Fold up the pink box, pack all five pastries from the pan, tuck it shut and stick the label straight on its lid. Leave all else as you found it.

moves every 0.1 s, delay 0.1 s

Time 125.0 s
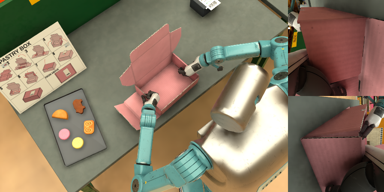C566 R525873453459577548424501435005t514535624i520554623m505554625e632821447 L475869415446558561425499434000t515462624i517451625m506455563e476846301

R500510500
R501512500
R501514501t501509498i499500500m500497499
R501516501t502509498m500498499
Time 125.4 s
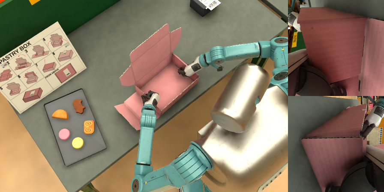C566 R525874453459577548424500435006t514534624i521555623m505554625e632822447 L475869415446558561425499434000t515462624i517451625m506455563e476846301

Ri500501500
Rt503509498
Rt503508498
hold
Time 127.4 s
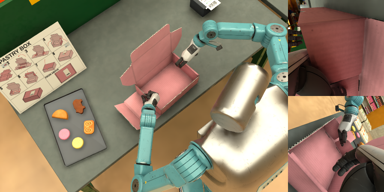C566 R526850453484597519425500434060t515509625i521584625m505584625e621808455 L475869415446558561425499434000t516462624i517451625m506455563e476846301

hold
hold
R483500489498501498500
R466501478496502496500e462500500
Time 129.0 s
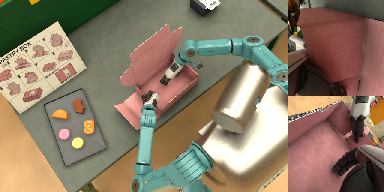C566 R508876441490599510422499437061t515507624i521582625m505584625e600820449 L475869415446558561425499434000t516462624i517451625m506455563e476846301

Rt501503500i500503501
hold
Rt501504500
Ri500504501 Lt502479490i504521490
R502514501t501504500 Lt502487496i501506497m500503510
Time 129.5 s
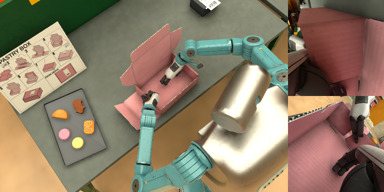C566 R508876441490599510422498437061t515508624i521583625m505584625e600820449 L475869415446558561425499434000t516462624i517451625m506455563e476846301

Lt500516503i500476504m499494539
Rt501504500i500505500 Lt499535503i500453502m498460559
Rt501504500 Lt499544501i502455500m498443554
Lt500536497i504469497m499446528
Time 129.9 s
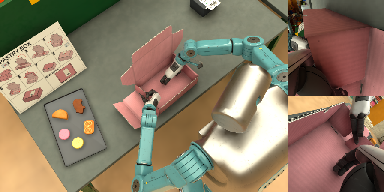C566 R508876441489599511422498437060t514510624i520585626m505584625e600820449 L476867415446557562425500434018t515475627i516429629m505454597e476846300

Rt502502501i502502500 L496507501499500500500t500521496i503489497m500464506
Li503492498m501481499
Ri502501500 Lt500504499i502496499m500482497
L500500501499500500500t500498501i501502501m500494499
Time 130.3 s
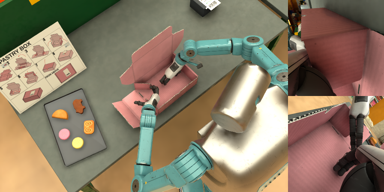C566 R508876441490599511422499438060t515510624i520586625m505584625e600820449 L475869415446558561425500434096t515511623i521394624m504396626e476846300

Ri503501500 L502497499495500495500t500492501i500507501m500511500e498500505
Rt502501500 L505491496490500490500t500488501i500512501m500516501
Ri503500500 L505483494487500486500t500488500i500512500m500513500
Ri503500501 L503476494487501485500t500489500i500511500m500511500
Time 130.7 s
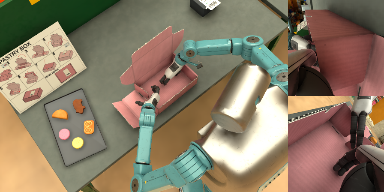C566 R508876441490599511422499438060t515510624i521586625m505584625e599820449 L476867414450565557425500434088t515504625i521402626m504401625e474845302

L498468494489503484500t500488500i500512500m500512500
Rt501501501i502499501 L493461494492505483500t500486500i500513500m500512500
L487467489497507482500i500511500m500512500
L482479483501508482500t500494500i500503500m500502500
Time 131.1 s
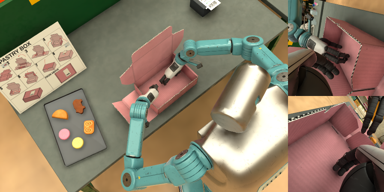C566 R507876442490599511422499438060t516510624i521585625m505584625e600820449 L477855410469583546423506436058t515489624i521417625m504415625e465838308

L477490479505508482500t500502500i500501500m500501500e496492477
L475496477507508483500t500499500i500502500m500503500e502498477
L475499477508508483500t500490499i500508499
L475500477508508484500t500499500i500501500m500501500
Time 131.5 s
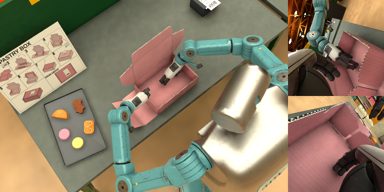C566 R507876441490599511422499438060t515510625i521585625m505584625e599820449 L469849402496585553421529447049t515485624i521422625m504420625e462833299

Rt500501500 L475500477508508484500t500498500i500501500m500501500
Ri502499500 L474502476508508484500t500503500i500497500m500501500
L473509477507507486500i500499500
L471517478505505489500
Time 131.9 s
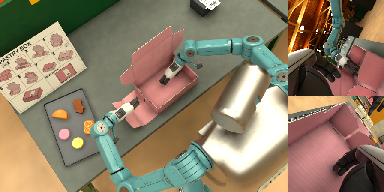C566 R507876441490599511422499438060t515510625i521585625m505584625e600820449 L459848392522576561425553461042t515481624i521425625m504423625e463834296

Rt501501500 L472524480502503494500t500501500
L474528484
L483521490499501500500
hold
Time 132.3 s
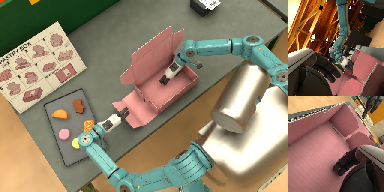C566 R507876441490599511422499438060t515509624i521585625m505584625e600820449 L448857383533569564429563468044t515482624i521424625m504423625e463835300

Ri503498501 L499503501499500500500
hold
hold
Rt500501500 L501506506t500496500i500504500m500504500
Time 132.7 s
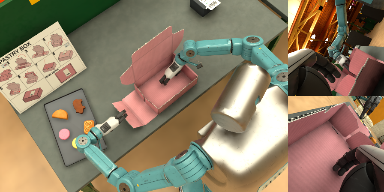C566 R507876441489599511422499438060t515509624i521585626m505584625e600820449 L446859382533570564429563468044t515482624i521424625m504423625e463835301

L502511511500501500500t500490500i500510500m500510500
Ri502498500 L503513514500502500500t500489500i500511500m500511500
L503513514499502500500t500493499i500504499m500502499
L503513514499502500500t500501500i500501500m500501500
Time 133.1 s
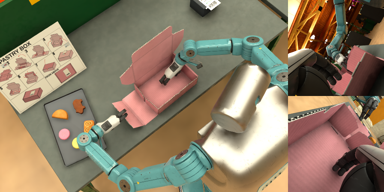C566 R507876441489599511422498438060t515509624i521584626m505584625e600820449 L447863386534570563429563469025t515473624i521433625m504433625e463836307

L503512513t500498500i500502500m500503500
L502508508500501500500t501491498i500507499m500504500
Lt500500501i500501500m500501500
L500501501t500498500i500501500m500501500
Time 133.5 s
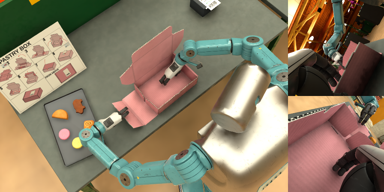C566 R507876441489599511422498438060t515509624i521584625m505584625e600820449 L449867390536570562428563470020t515471624i521436625m505435625e463836311

Lt501490497i500506498m500504498
Rt499502500 Lt500497499i500501500m500501500
L499501501t499503501i500498501
Ri501498500 Lt499505502i500497501m500500501
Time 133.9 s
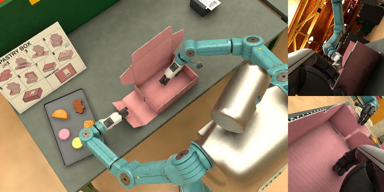C566 R507876441489599511422498438061t515509624i521584625m505584625e600820449 L449867390536570562428563470011t516465622i521439624m505437624e463836311

Rt499502501i501498501 Lt499500502i500502501m500503501
Lt500497500i500504500m500504500
Lt500495500i500504500m500504500
Lt500494500i500505500m500505500
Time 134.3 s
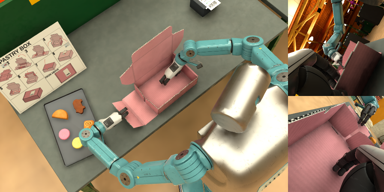C566 R507876441490599511422498438060t515509625i521584626m505584625e600820449 L449867390536570562428563470012t515467624i521440625m505439625e463836311

Li500504500
Rt500503500i501499500m500499500 Lt500495500i500505500m500505500
Rt501506500i500497500m500498500 Lt500496500i500505500m500505500
Rt501509500i500495500m500497500 Lt500500499i500502500m500505500
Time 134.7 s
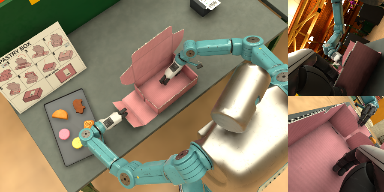C566 R507876441490599511422499438060t515509625i520584626m505584625e600820449 L449867390536570562428563470002t515462625i521445626m505446625e463836311

Lt501493497i500504498m500501499
Rt501507500i501495500 Lt502480492i499511495m500503497
Rt501506500i501496500m500501500 Lt504470486i498518491m500506495
Rt501504500i501497500 Lt504468485i498521490m500508496
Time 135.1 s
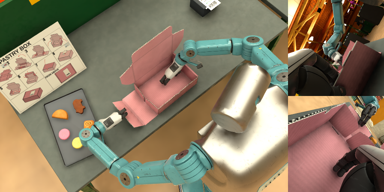C566 R508876441490599511422499438058t514510625i520585626m505582625e600820449 L449867390536570562428563470000t515460624i522445625m504448624e463836312

Rt501503500
Rt501502500i501498500 L501500501499500501500
Rm500501500 L504491504495498506500i497522489
Rt501502500i501499500 L509480509491495511500t502471485
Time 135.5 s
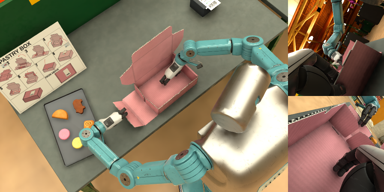C566 R508876441490599511422499438059t514509624i520584625m505583625e600820449 L449865391532573560426560468000t516458624i521445625m504448624e463836309

Rt501501500 L513475512489494513500e495492475
L515474513490494512500
L516476514491494510500
L517477516491495510500m501510495
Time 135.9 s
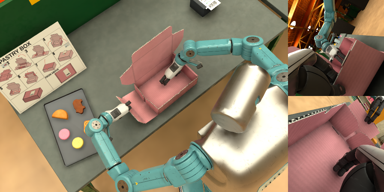C566 R508876441490599511422499438060t514509624i520584625m505583625e600820449 L454857395515584552421541455000t515458624i520446625m504447625e461833302

L518479517491495510500
L518480518492495510500
L519483519492495509500
L521486520492495509500
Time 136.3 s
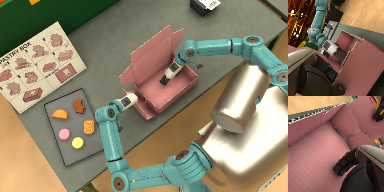C566 R508876441490599511422499438060t514509624i520584625m505583625e600820449 L461848401497591541420523445000t515458624i520446625m504446625e458829304

L522488521492495508500t503472486i499520490m501512493
L522490521492496508500
L522493521493496508500
L523496522493496508500
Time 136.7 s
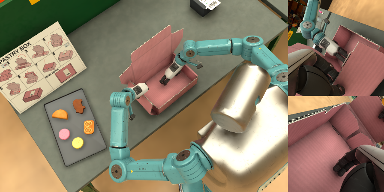C566 R508876441490599511422499438060t514509624i520584625m505583625e600820449 L472843409481594528422503437000t514458624i523447625m502445626e456825318

L522498521493496508500m503514492
L521500520494497507500
L519503519495497506500
L518504516495497505500
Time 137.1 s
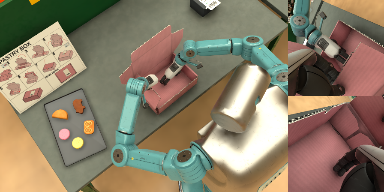C566 R508876441490599511422499438060t514509624i520584625m505583625e600820449 L479843416470594519426490434000t515458624i523447625m508445626e457824329

L511502510
hold
L502499503
Lt505472486i496518491
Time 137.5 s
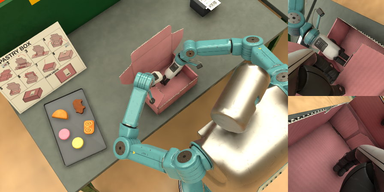C566 R507876441490599511422499437060t514509624i520584625m505583625e600820449 L482844418466593515428484432000t514458624i523448625m509444626e460823336

hold
hold
L500498501t502485494i498509496m497509495
L499497500502501498500t499500500i501500500m500501500
L499497499503501497500t500501500i500499500m501499500
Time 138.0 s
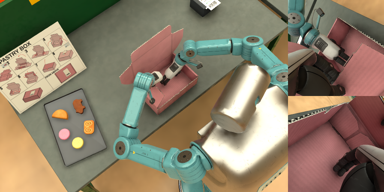C566 R507876441490599511422499437060t514509624i520584625m505583625e600820449 L482844418466593515428484433000t514459624i523447625m507444626e460823336

L498497499502501497500t500501500i500498500m501498500
L497498498501501498500t500500499i500498499m501498499
L496498498502501498500t500501500i500497500m501497500
L497499498502501498500t501509499i500491500m499492499
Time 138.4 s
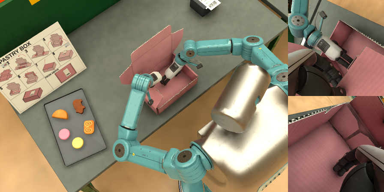C566 R508876441490599511422499438060t514509624i520585625m505583625e600820449 L482842418469593519426489433005t514462624i523444625m509441626e459824333

L495498497502501498500t501516500i499486501m498487500
L489492492504502496500t501524499i499483501m498485500
L481486486507504493500t501525498i498484500m497485500
L475487481509505492500t501513500m497491500
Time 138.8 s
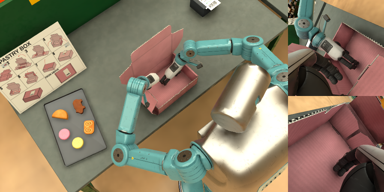C566 R508876441490599511422499437060t514509624i520585625m505583625e600820449 L479839415474594524424496435038t515481624i522429626m507427626e458824330

L472491479510506491500t500502501
L470497476511506489500t499496501i500498500
L467502475511506489500t500495500
L466506474512507489500t500497500
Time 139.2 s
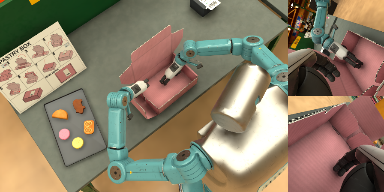C566 R508876441490599511422499437060t514509624i520585625m505583625e600820449 L466836405493591542420520444051t515487624i521421625m505421626e455825310

L467509475512507488500
L469514477511507488500
L470518479511507488500
L472521480511507488500
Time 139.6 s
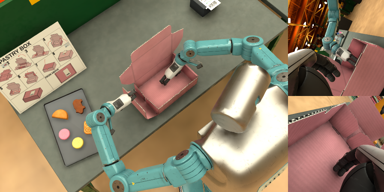C566 R508876441490599511422499438060t514509624i520585625m505583625e600820449 L455840396511583555420540455050t515486624i521421625m505421626e457827302

L475524483511507488500
L487531494511507489500
L501537506511507491500
L513532515509506493500
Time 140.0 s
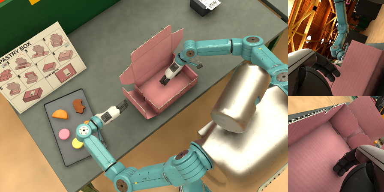C566 R508876441490599511422499438060t514509624i520584625m505583625e600820449 L448852392532567567426562474050t515486624i521421625m505421626e461834307

L519522520506504495500
L521514522504503496500
L522511522503503496500
L521508521503503496500
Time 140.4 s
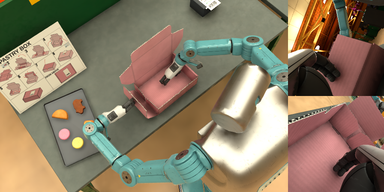C566 R508876441490599511422499437060t514509624i520584625m505583625e600820449 L456858399540559570429568482050t515486624i521421625m505421626e465838314

L520507519504503495500
L521505513504503495500
L523503506503502496500
L523499505
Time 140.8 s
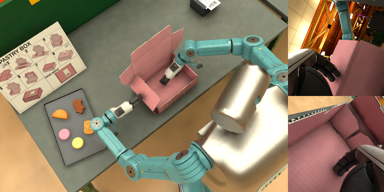C566 R508876441490599511422499438060t514509624i520584625m505583625e600820449 L465860405547552571433574489050t515486624i521421625m505421626e469841320

L520496508501501499500
L517493512
L515493514i500499500e503502501
L515494514499500501500
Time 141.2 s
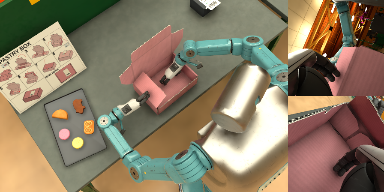C566 R508876441490599511422499438060t514509624i520584625m505583625e600820449 L474857408548551571434575491050t515486624i521421625m505421626e473844319

L514496514498499502500
L511499511494496506500
L507502508491493511500
L506504508489492513500
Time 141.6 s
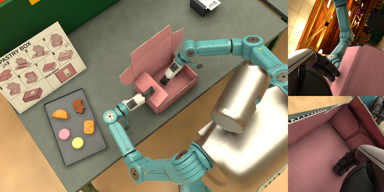C566 R507877441490599511422499437060t514508624i520584625m505583625e600820449 L478856412542558570430569484053t515488624i521420625m505421626e474845318

L505505508488492513500t500498500m499501500
L505506508488492513500t500494500i500503500m499502499
L505507508488491513500t500492500i500505500m500503499
L504509507488491513500
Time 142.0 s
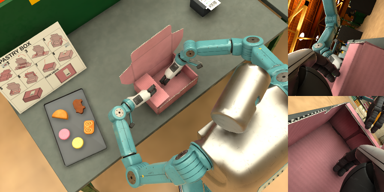C566 R508877441490599511422499438060t514508624i520584625m505583625e600820449 L480858414520576562421550465052t515488624i521421625m504422625e471843312

L503511507488492513500
L503512507488492513500t501494500i500502500
L503512506489493513500t502495500i500499500m500499500
L502509505493495508500t502497500
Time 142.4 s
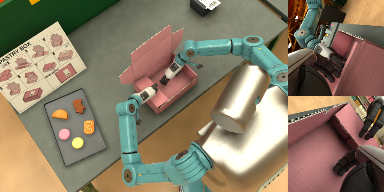C566 R508877441490599511422499438060t514508624i520584625m505583625e600820449 L480862415493587548419523447049t514487624i521423625m504424625e467839313

Li500498500
L500504502499500500500t502498500
Lm500499500
Lt501497500
L500504500499500501500t502488499i500505500m500502500
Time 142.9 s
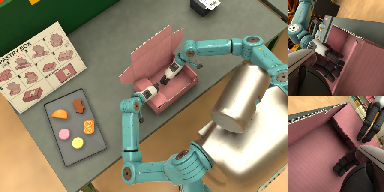C566 R508877441490599511422499438060t514508624i520584625m505583625e600820449 L480863416490588546419520445052t514489624i521421625m504422625e467839314

L500506500499499503500
L501508500499498505500i500506499m500503500
L501508500499497506500t502488499i500506499m500502500
L500509500498497505500t503487499i500506499m500502500
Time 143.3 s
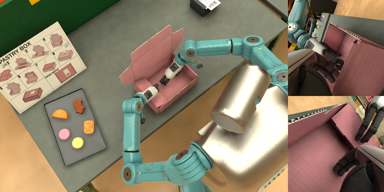C566 R508877441490599511422499437060t514508624i520584625m505583625e600820449 L480864415484588545419515443047t513486624i521424625m504425625e467839313

L499508500498498505500t503485498i500507499m500503499
L499508501499498505500t504485498i500508499m500504499
L499508500500498504500t504485498i500508499m500504500
L500508500500498504500t504484498i500508499m500504500
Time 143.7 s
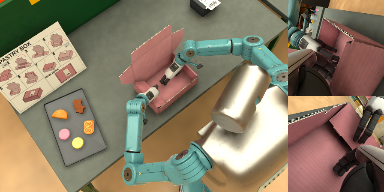C566 R508877441490599511422499438060t514508624i520584625m505583625e600820449 L479866415476586544421508440038t513481624i521429624m504429624e467840313

L500508500500499504500t504483498i500508499m500504500
L500507501500499504500t504482497i499508499m500504500
L500507501500499503500t504481496i499508498m500504499
L500507501500499503500t504480495i499508498m500505499
